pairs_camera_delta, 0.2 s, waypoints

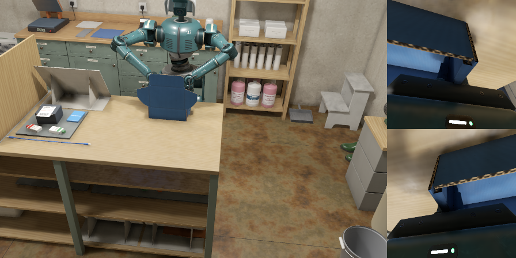R -267 -128 2222, -5 94 33, 99 8 -8, 9. L -40 -106 2198, -6 96 28, 99 8 -8, 15. Base. Camera 1156, 3 -83 -56

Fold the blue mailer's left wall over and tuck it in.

R: position x=-1 y=+2 z=+0 rotation rx=-0.6 ry=-0.7 rz=+0.2 grip=-9 | L: position x=+2 y=+16 z=+8 rotation rx=-1.9 ry=+1.9 rz=-3.4 grip=+11 | base forward=+0 left=+0 turn_left=-0.1
